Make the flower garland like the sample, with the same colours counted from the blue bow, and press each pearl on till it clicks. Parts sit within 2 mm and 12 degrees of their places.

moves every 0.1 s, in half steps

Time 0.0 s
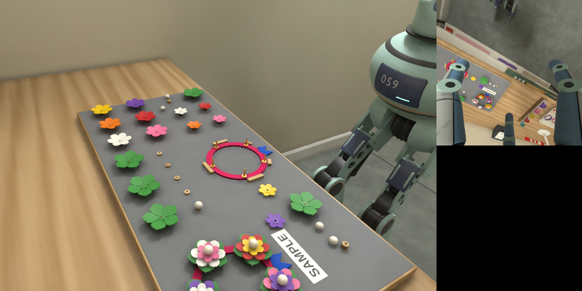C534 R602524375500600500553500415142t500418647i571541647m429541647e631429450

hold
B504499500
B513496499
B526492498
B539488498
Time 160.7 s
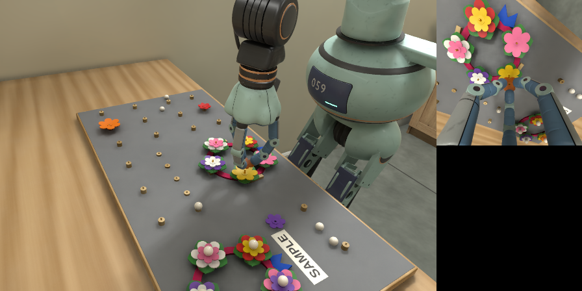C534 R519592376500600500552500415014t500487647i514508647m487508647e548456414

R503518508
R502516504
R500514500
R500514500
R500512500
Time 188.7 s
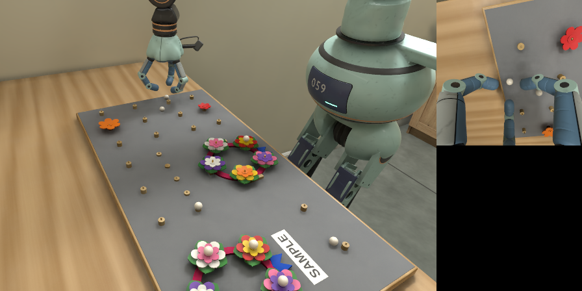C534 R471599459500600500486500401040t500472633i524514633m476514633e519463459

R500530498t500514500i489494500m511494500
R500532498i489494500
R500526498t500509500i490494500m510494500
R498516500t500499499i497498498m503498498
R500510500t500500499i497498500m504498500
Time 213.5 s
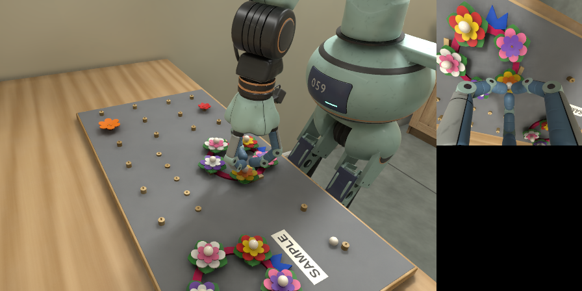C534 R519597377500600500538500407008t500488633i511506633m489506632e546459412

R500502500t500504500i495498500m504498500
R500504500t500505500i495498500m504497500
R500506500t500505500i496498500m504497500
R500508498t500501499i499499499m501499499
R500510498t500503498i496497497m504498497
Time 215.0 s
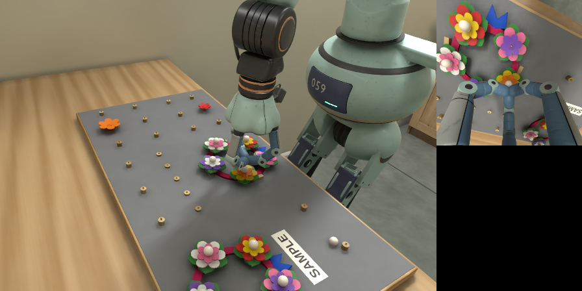C534 R520596376500600500540500408006t500488630i509505629m491505629e547458412

R532492466500480500500t500484503
R543498451500476500500
R554500440500474500500
R559500434500476500500
R561500431500476500500
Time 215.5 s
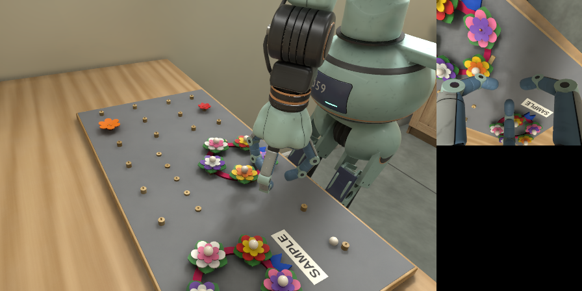C534 R532595363500600500559500419040t500472633i524514633m476514632e554459405

R561500431500474500500
R561502431500474498500
R559504432500476498500
R554508440500474500500
R545512451498476500500
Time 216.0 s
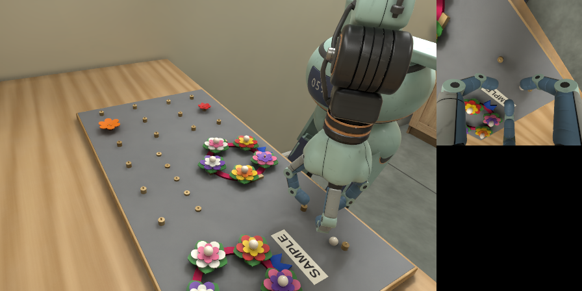C534 R548596345500600501576501435040t500472633i524514633m476514632e564464396

R532514466498478500500
R518512477498482500500
R509508489
hold
R500500500500500500500
hold
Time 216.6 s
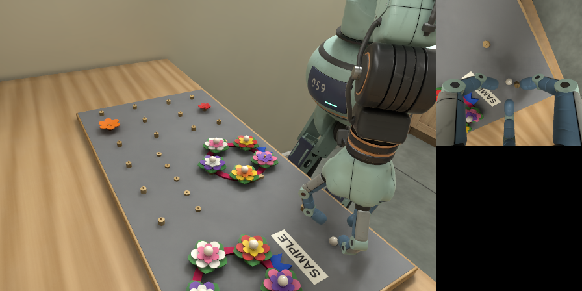C534 R553599339500600500584500446040t500472633i524514633m476514632e567468393

R500504500t500508500i495497500m505497500
R498516500t500514500i489494500m510494500
R498530500i489494500m510494500
R500532500t500509500i490494500m510494500
R500526500t500498499i497498498m502499499
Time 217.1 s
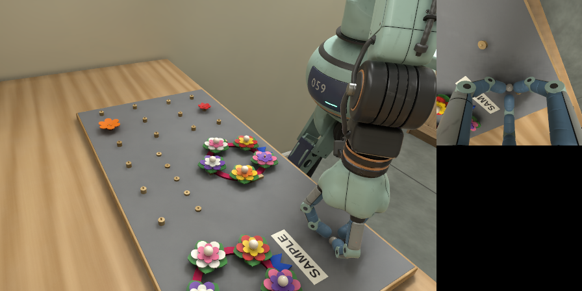C534 R553604339500600500584500445014t500486633i513508633m487508633e566471391

R500516500t500501500i496498500m503498500
R500510500t500499499i498499499m502499499
Rt500502499i496498498m504498498
Rt500500499i499499499m501500499
Rt500502499i497498498m502499498
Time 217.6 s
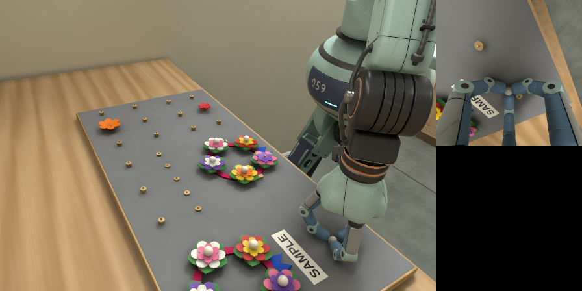C534 R553606339500600500584500445011t500485632i511506632m489507632e566473390

Ri498499499m502499499
hold
hold
R500492500
R498484502
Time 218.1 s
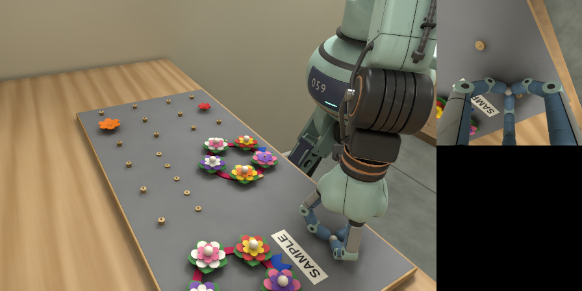C534 R553605339500600500584500445010t500486632i510506632m489506632e566473390

R495474510
R490466525
R479460546
R471460564
R466474579
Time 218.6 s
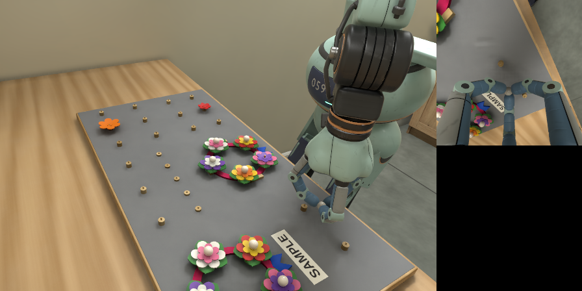C534 R547595351500600499584500445010t500486632i510506632m489506632e564462398

R462492587
R460500591
R458500591
R460500589
R460502587
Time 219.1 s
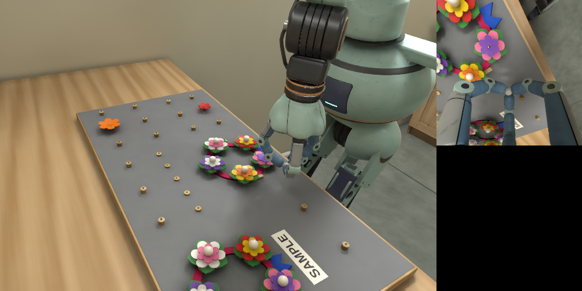C534 R537595375500600499584500445010t500486632i510506632m489506632e556455409

R466504579
R471504566
R479504546
R488504529
R493502513
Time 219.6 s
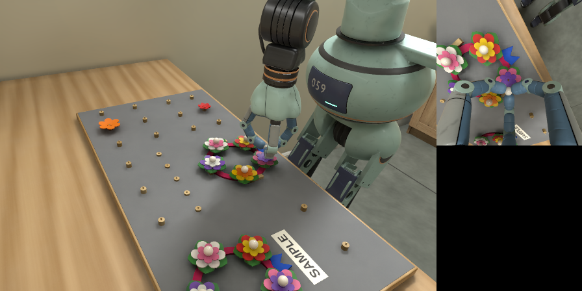C534 R531596388500600500584500445010t500486632i510506632m489506632e550453416

hold
hold
hold
R502508504
R502514506
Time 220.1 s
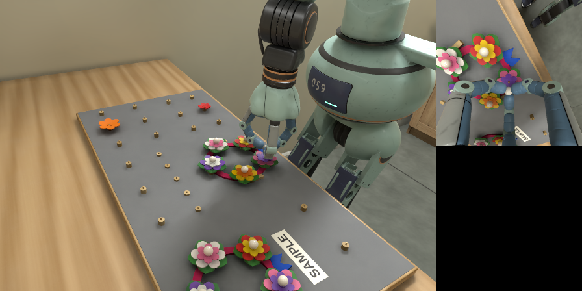C534 R531597389500600500584500445010t500486632i510506632m489506632e550453416

R500514506
R500512504
R500514500
R500512500
R500508500
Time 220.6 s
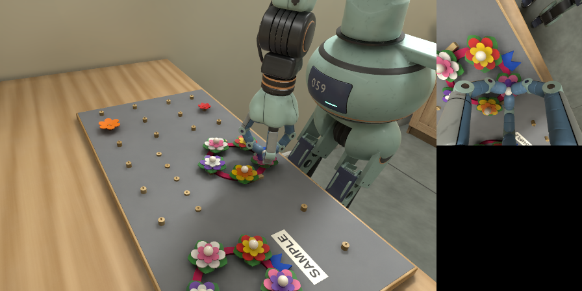C534 R531600390500600500584500445010t500486632i510506632m489506632e548455414

hold
hold
hold
Rt500501500i499500500m501499500
Rt500499500i499500500m501500500
R500494500t500498500i502501500m498501500
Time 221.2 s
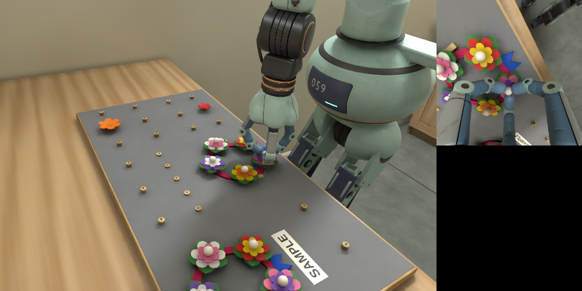C534 R531601390500600500584500445011t500485632i510506632m489507632e548456414

R500486500t500497500i503501500
R500482500
R498482500t500499500i503502500m498501500
R498488500
hold
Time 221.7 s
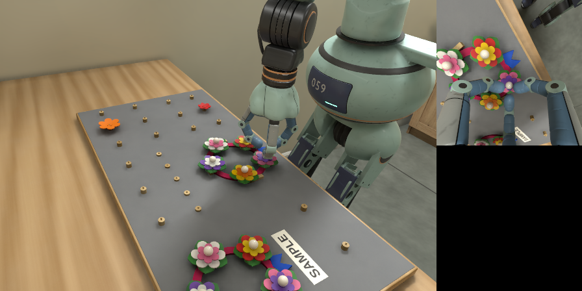C534 R530597390500600500584500445017t500483632i514508632m486508632e549453416

Rm499501501
Rt500500501
Rt500505501i496498501m504498501
hold
R500502500t500505500i496497500
Rt500505500i495497500m505497500
R500502500t500505500i495497500m505497500
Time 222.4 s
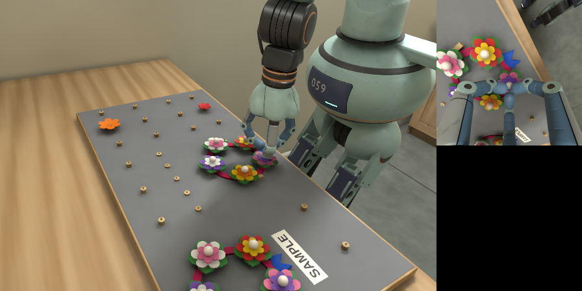C534 R530597390500600500584500445007t500489633i510506633m490506633e549453416

R500502500t500505500m505497500
R500504500t500505500i495497500m505497500
R500506500t500503498i496497497m505497497
R500510500t500503498i495497497
R500512500t500507495i491495493m509494493
